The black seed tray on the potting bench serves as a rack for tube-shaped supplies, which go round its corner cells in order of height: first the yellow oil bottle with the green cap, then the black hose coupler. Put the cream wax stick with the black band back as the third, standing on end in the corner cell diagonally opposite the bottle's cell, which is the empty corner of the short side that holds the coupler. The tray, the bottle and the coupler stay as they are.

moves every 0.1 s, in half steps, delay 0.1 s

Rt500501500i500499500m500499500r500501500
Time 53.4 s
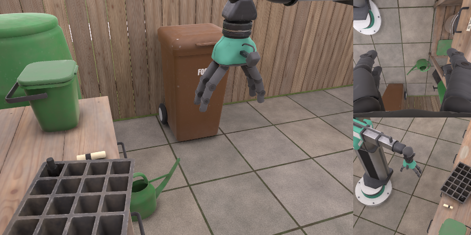C531 R532572394500600500404500470126t518426647i518574647m482574647r482426647e557510398

R489500499498504507500t500509500i500491500m500491500r500509500
R472498496493512517500t500512500i500488500m500488500r500512500
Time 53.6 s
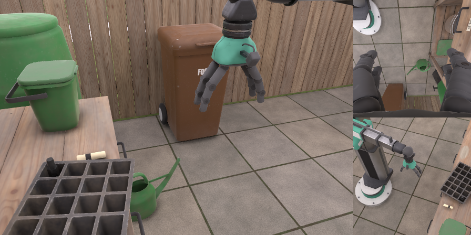C531 R532572394499600500404499471126t518427647i518573647m482573647r482427647e557510398

R452494494488522529500t500511500i500489500m500489500r500511500
R433486494483532539500t500508499i500490499m500490499r500510499
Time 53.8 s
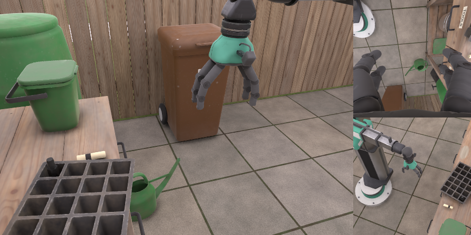C531 R528571394491600497403490477111t518436647i518564647m482564647r482436647e558510399

R414476494474540544500t500506500i500489500m500489500r500511500
R400464494466548546500t500505500i500489500m500489500r500511500
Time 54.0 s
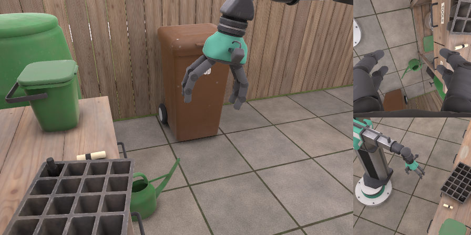C531 R519569393475596491404474491101t518441647i518558647m482558647r482442647e559510401

R387458496462552539500t500506500i500488500m500488500r500512500
R383458495457554530500t500507500i500489500m500489500r500511500
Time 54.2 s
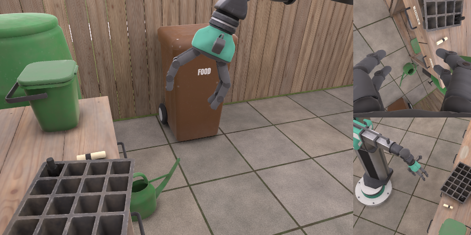C531 R507565392457589485410459514091t518444647i518551647m482551647r482449647e559510403

R379460496452554521500t500508500i500489500m500489500r500511500
R380460498450552516500t500508500i500488500m500488500r500512500
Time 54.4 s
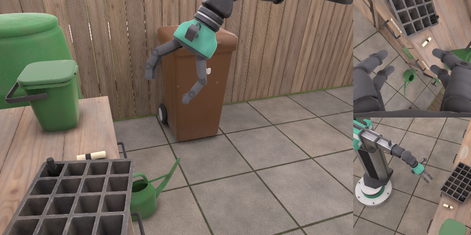C531 R493560391445582481420456540080t518448647i518545647m482545647r482455647e553510405

R380460500448550514500t500509500i500488500m500488500r500512500
R380456500447548512500t500509500i500494500m500494500r500506500
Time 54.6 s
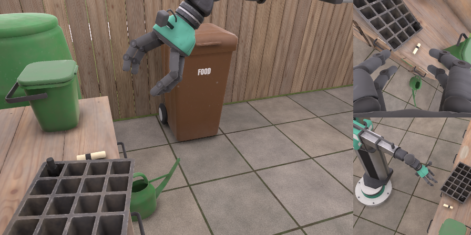C531 R479556391437574477432462563068t518453647i518538647m482538647r482462647e545510406

R389458501449544512500t500509500i500495500m500495500r500505500
R404462503455538510500t500512500i500496500m500496500r500504500
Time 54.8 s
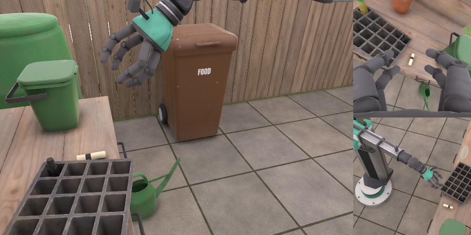C531 R466551391430567475446474580058t518459647i518534647m482533647r482466647e536510408

R422468504463530510500t500504499i500491498m500491498r500509498
R438476503469524508500t500516496i500473492m500473492r500527492
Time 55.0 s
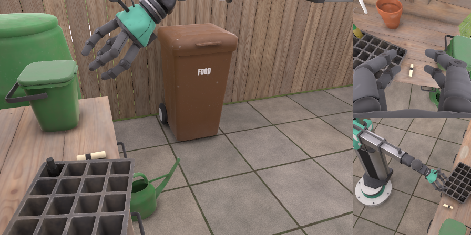C531 R456547391425560475459486590049t518466647i518531647m482531647r482469647e529510408

R456484501477516505500t500503499i500496499m500496499r500504499
R473490500486510502500t500514497i500487496m500487496r500513496
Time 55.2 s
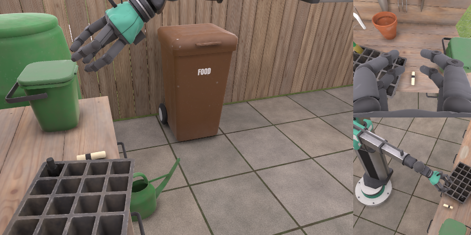C531 R449545391421556475467496594029t518472645i518518643m482518643r482482643e524510408

R485492500494506500500t500496502i500514504m500514504r500486504
R496496499498502501500
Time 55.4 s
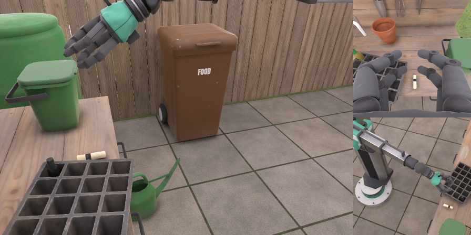C531 R447544391420554475470500595024t518477644i518517643m482517643r482483643e521510409

hold
hold
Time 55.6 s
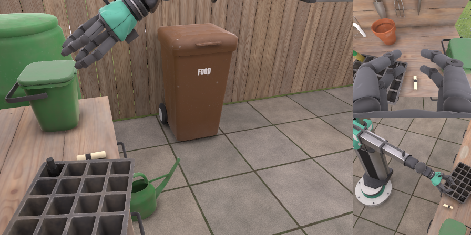C531 R446543391420555475470500595038t518472646i518526646m482526646r482474646e520510408

hold
R500504500
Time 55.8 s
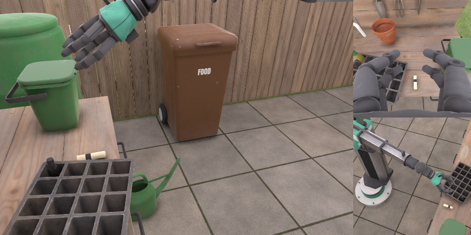C531 R447543391420555475470500595042t518470646i518529647m482529647r482471647e521510408

R500510500e501512502
R500520500e501520502
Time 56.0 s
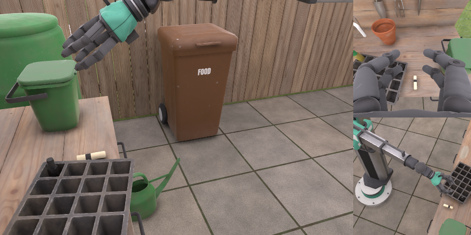C531 R447544391420554475470500595043t518470646i518529647m482529647r482471647e521510408

R500530500e500530500
R500540500e500538500
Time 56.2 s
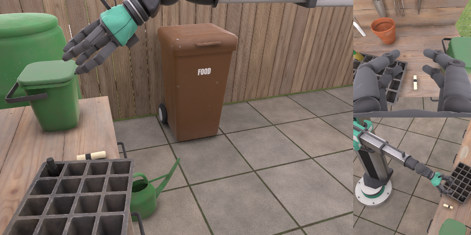C531 R447546391420554475470500595043t518470646i518529647m482529647r482471647e521512408

R500546500e498542501
R500554500e496544499
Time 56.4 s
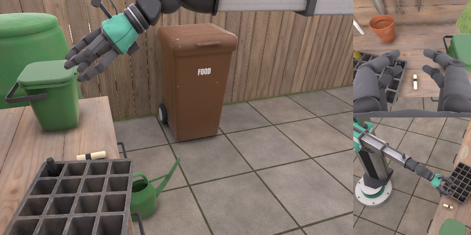C531 R447551391420554475470500595043t518470646i518529647m482529647r482471647e521517408

R500554500e496542499
R500552500e496542499
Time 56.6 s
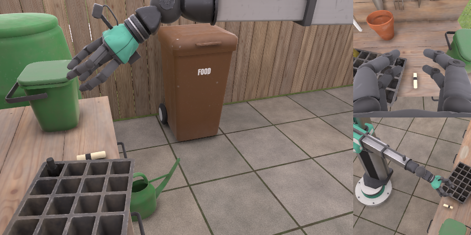C531 R447557391421555475470500595043t518470646i518529647m482529647r482471647e521522408

R500552500e498542501
R500550500e498542501
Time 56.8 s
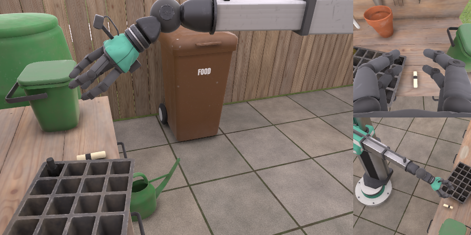C531 R447562391421556475470500595043t518470646i518529647m482529647r482471647e520527408

R500548500e498542501
R500548500e500542500
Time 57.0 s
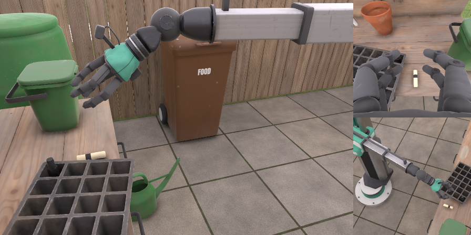C531 R447567391421556475470500595043t518470646i518529647m482529647r482471647e520532408

R500548500e498542501
R500548500e498542501
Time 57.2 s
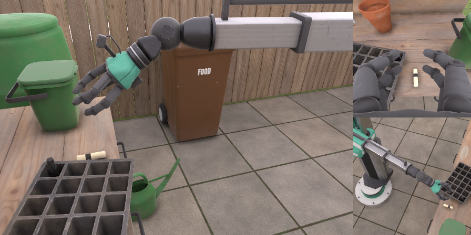C531 R447572391421556475470500595043t518470646i518529647m482529647r482471647e520537408

R500550500e498542501
R500550500e498542501
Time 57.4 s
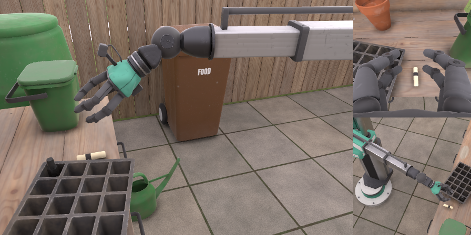C531 R447577391421556475470500595043t518470646i518529647m482529647r482471647e520542408

R500548500e498542501
R500548500e498542501
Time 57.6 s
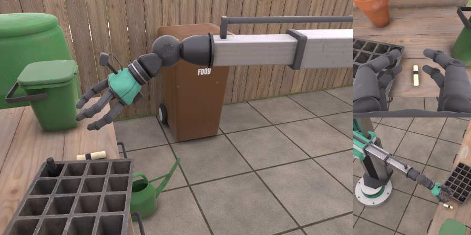C531 R447582391421556475470500595043t518470646i518529647m482529647r482471647e520547408

R500548500e498542501
R500550500e498542501
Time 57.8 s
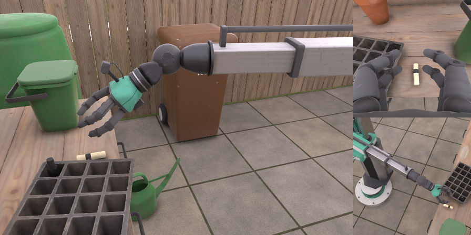C531 R447587391421556475470500595043t518470646i518529647m482529647r482471647e520552408

R500550500e498542501
R500548500e498542501
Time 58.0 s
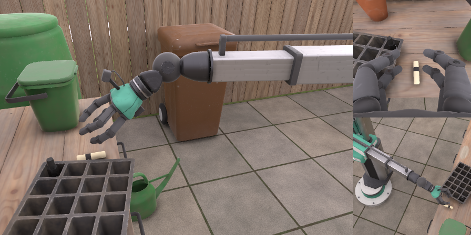C531 R447592391421556475470500595043t518470646i518529647m482529647r482471647e520557408

R500546500e500542500
R500540500e503542501
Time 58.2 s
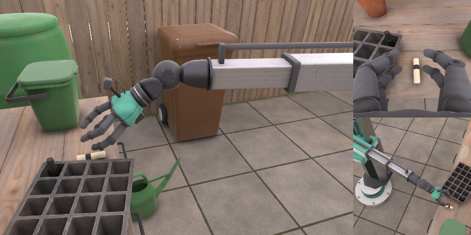C531 R447597391421555475470500595043t518470646i518529647m482529647r482471647e520562408

R500532500e503536501
R500520500e501522502
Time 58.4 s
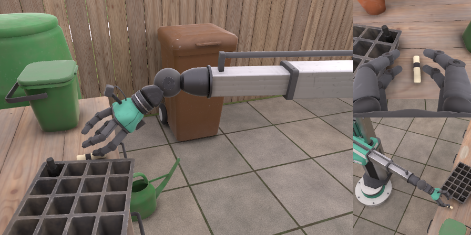C531 R447601391420554475470500595043t518470646i518529647m482529647r482471647e521567408

R500508500
hold
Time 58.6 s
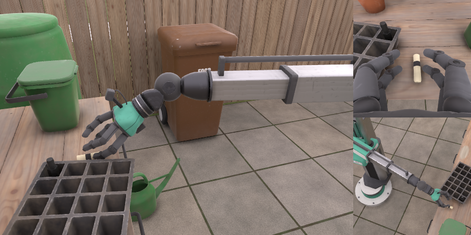C531 R447603391420554475470500595043t518470646i518529647m482529647r482471647e521569408

hold
R500500500
hold
